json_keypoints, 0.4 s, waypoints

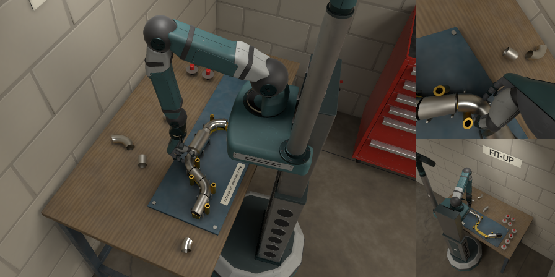R 318 55 904, -60 -7 -80, 79 9 -60, 26, tips 14 18 123, 16 73 125, 6 45 63. Base. Camera 14 849 2162, 16 -58 -80, -96 -27 0
{"arm": {"points": [389.9, 63.8, 999.5, 300.1, 53.4, 917.4, 336.3, 57.6, 889.9], "thumb": [14.0, 18.3, 123.4], "index": [15.7, 73.3, 125.2], "middle": [6.3, 44.6, 62.9]}, "base": [0.0, 0.0, 0.000]}

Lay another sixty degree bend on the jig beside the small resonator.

{"arm": {"points": [391.9, 64.3, 1042.3, 300.8, 53.7, 961.1, 339.4, 58.1, 931.8], "thumb": [15.7, 15.8, 124.3], "index": [15.6, 72.4, 125.2], "middle": [6.3, 43.6, 65.9]}, "base": [0.0, 0.0, 0.001]}
